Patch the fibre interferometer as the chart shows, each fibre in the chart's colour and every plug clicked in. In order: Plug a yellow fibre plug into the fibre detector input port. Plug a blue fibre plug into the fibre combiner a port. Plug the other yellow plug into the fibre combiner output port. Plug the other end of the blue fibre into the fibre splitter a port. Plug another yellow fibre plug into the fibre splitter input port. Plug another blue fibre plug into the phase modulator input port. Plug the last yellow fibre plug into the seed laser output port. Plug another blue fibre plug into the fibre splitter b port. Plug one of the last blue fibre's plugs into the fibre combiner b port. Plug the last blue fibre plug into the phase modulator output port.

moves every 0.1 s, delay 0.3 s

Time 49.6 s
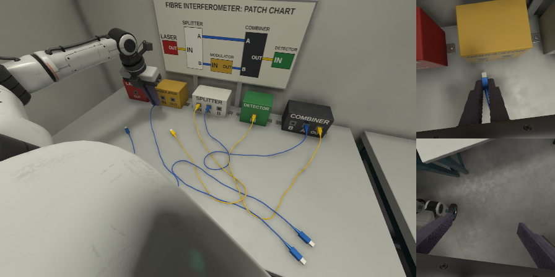C545 R631558171500600500571500429128e573500125 L442602405510595529595500469011e395540321 E545545

hold
hold
L500500504
L501500509
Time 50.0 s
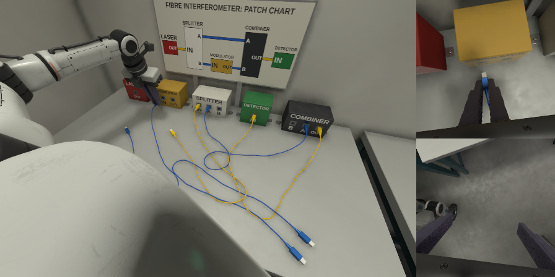C545 R631558171500600500571500429128e573500125 L443602406510595529595500468011e396540322 E545545

L503501510
L503501508
L502500507
L503499507
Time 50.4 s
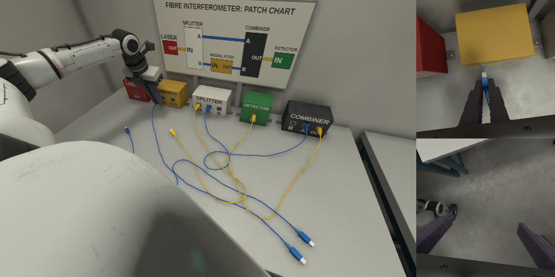C545 R631558171500600500571500429128e573500125 L443602409510595529595500468011e397539324 E545545

L503500508
L503500510
L503500513
L504500516
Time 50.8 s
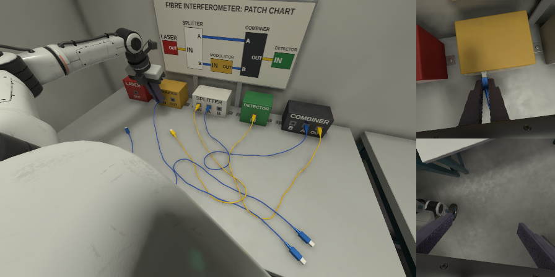C545 R631558171500600500571500429128e573500125 L444602412510595529595500468011e401537327 E545545

L504500515
hold
L501500505
L499500499
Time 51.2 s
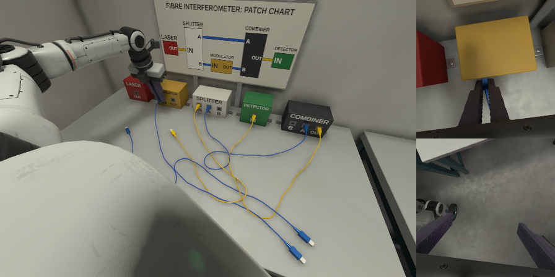C545 R631558172500600500571500429128e573500126 L445602414509596526595499468011e404535331 E545545

L498500498
hold
hold
L499500499500500500516
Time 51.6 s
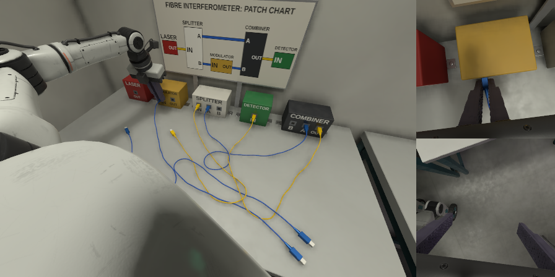C545 R631558171500600500571500429128e573500125 L445602413510595529595500468011e402536328 E545545

hold
hold
hold
L500499499
hold
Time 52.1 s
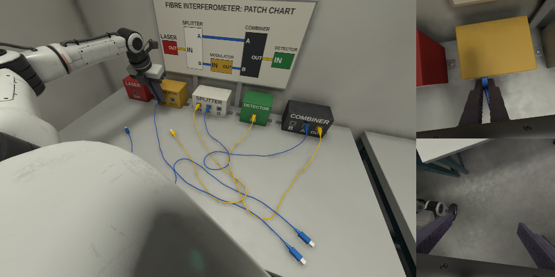C545 R631558171500600500571500429128e573500125 L445603413510595530595500468019e401537327 E545545

L500497499
L499490497
L500485492500498500500
L502483486500495500500
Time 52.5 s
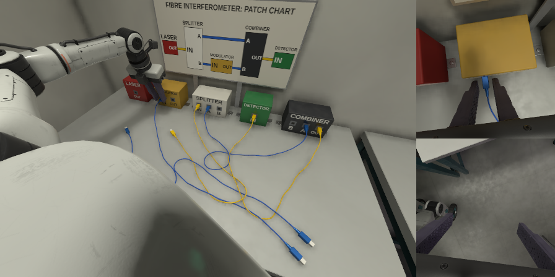C545 R631558171500600500571500429128e573500125 L445602413510595530595500468027e401537327 E545545

L508487474500488500500
L517495459499477500500
L523501450499470500500
L525505447499468500500
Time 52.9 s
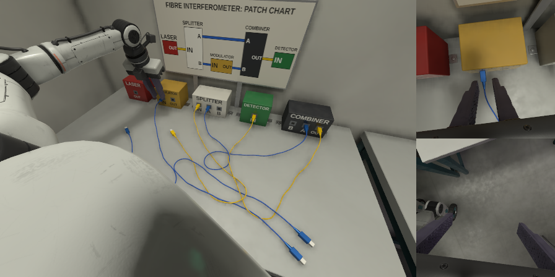C545 R631558171500600500571500429128e573500125 L445596408508595530597500474027e399537325 E545545

L526508446499467500500
L526511446499467500500
L522513454499472500500
L515513468499481500500
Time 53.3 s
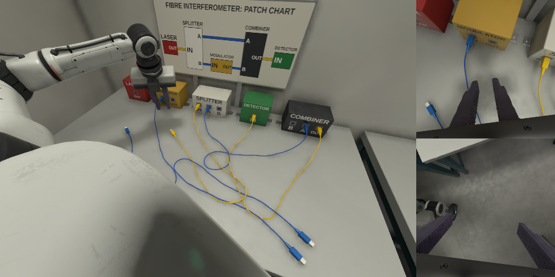C545 R631558171500600500571500429128e573500125 L455596386494595531598500519027e396539323 E545545

L508510482498489500500
L504506493
hold
L500501500
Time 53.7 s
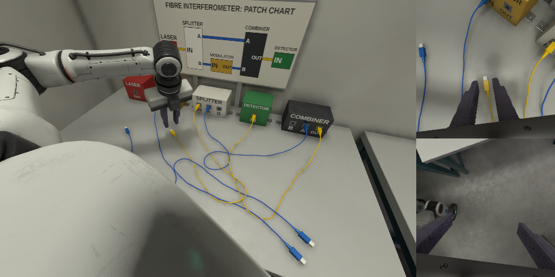C545 R631558171500600500571500429128e573500125 L464601368483595527584500554027e403536329 E545545

hold
hold
L500508500
L499516501
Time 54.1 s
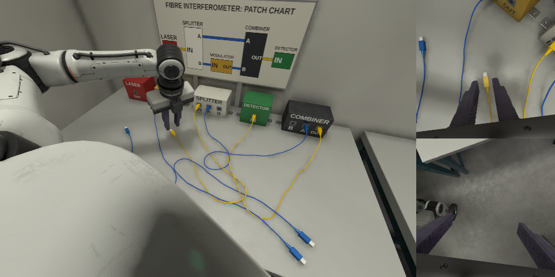C545 R631558171500600500571500429128e573500125 L464602368483595526584501554027e403536329 E545545

L499518501
L499518500500500499500
L500514500
L500510500501500500473
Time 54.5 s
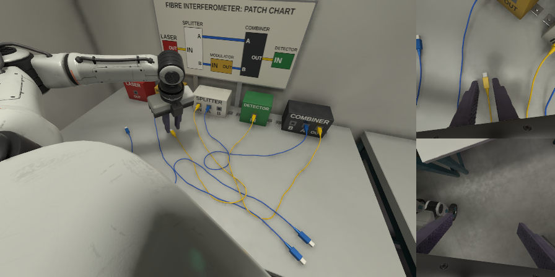C545 R631558171500600500571500429128e573500125 L464608368483595525584501554027e404536329 E545545

L500505500
L500501500500500500500
L500500500
hold
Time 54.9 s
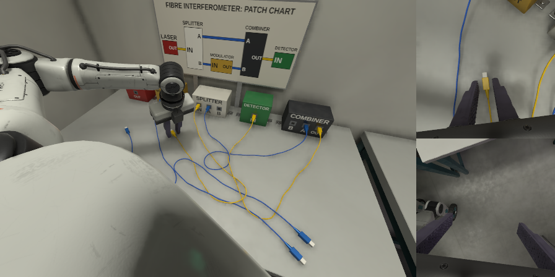C545 R631558171500600500571500429128e573500125 L464612368483595527584500554027e404537329 E545545

hold
L500499500
L500492500
L499483500
L495478503500502500500
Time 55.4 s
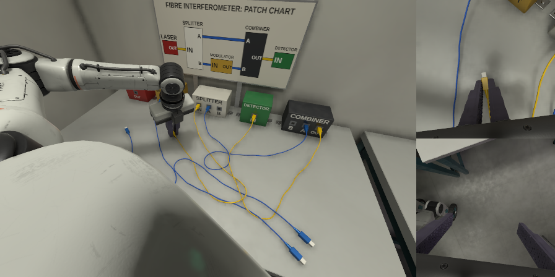C545 R631558171500600500571500429128e573500125 L464612368483595526584500554011e404537329 E545545

L489477509500505500500
L475483520500511500500
L461489530500517500500
L455494535500520500500
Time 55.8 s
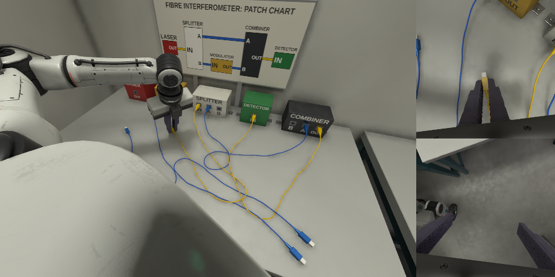C545 R631558171500600500571500429128e573500125 L463606369484595527585500553011e402537328 E545545

L454497536501521501500e481511476
L454498536501521501500e486511481
L454498536501522501500e491506487
L454498537501522501500e495504492
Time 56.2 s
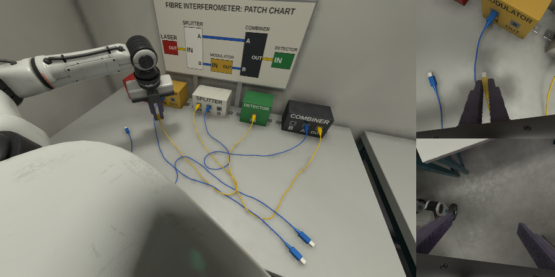C545 R631558171500600500571500429128e573500125 L448600380491595529595499532011e392540318 E545545

L454499537501521501500
L456501539501521501500
L460504541501520501500
L471506536501515501500
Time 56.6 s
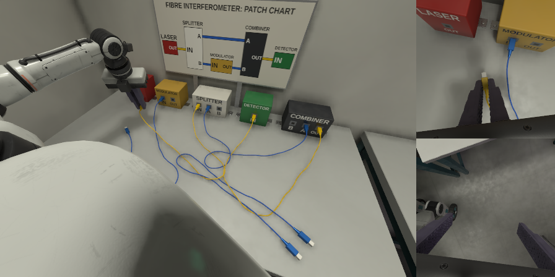C545 R631558171500600500571500429128e573500125 L424600399502595530600499496011e388543312 E545545

L484506527501510501500
L495504516
L500503507
hold
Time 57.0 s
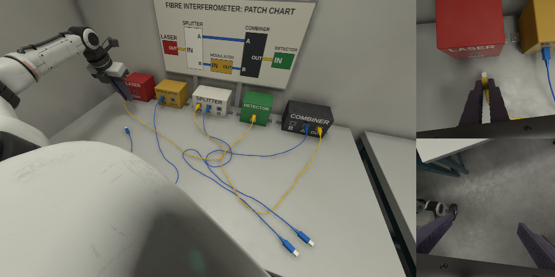C545 R631558171500600500571500429128e573500125 L410601413510595529596499472011e393540319 E545545

hold
hold
L503500505
L504500509
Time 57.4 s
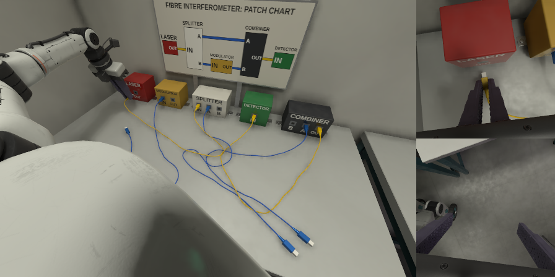C545 R631558171500600500571500429128e573500125 L408602418510595530595500468011e396539323 E545545

L504500510
L503500508
L503500507
L502500507
